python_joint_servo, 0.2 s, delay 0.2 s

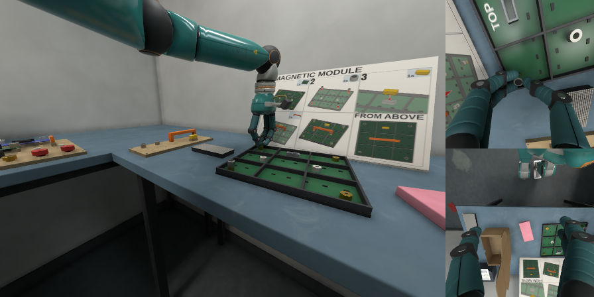R joints 144 77 -63 129 137 -101 2, 290 -150 1085, 0 0 -100, 0 100 0, 126, tips 0 -75 146, 12 74 147, -12 74 147. L joints 113 54 -82 68 -83 84 -162, 638 200 833, 1 0 -100, -94 35 0, 6, tips 0 13 145, 12 -10 146, -12 -11 146. Torso joints 371. Base. Head 33 16. Camera 172 50 941, 81 52 -27, 54 -84 0
right.servo_j([2.514, 1.340, -1.094, 2.249, 2.386, -1.766, 0.041])
right.gripper.move(0.126)
right.move_thumb(0.000, -0.075, 0.146)
right.move_index(0.012, 0.074, 0.147)
right.move_middle(-0.012, 0.074, 0.147)
left.servo_j([1.971, 0.936, -1.434, 1.187, -1.456, 1.472, -2.823])
left.gripper.move(0.006)
left.move_thumb(0.000, 0.013, 0.145)
left.move_index(0.012, -0.010, 0.146)
left.move_middle(-0.012, -0.011, 0.146)
torso.move(0.371)
base.move(0.000, 0.000, 0.000)
head.move(0.569, 0.273)

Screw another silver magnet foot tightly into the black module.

left.servo_j([1.974, 0.932, -1.439, 1.182, -1.453, 1.473, -2.424])
left.gripper.move(0.016)
left.move_thumb(0.000, 0.017, 0.145)
left.move_index(0.012, -0.014, 0.146)
left.move_middle(-0.012, -0.015, 0.146)
head.move(0.566, 0.272)
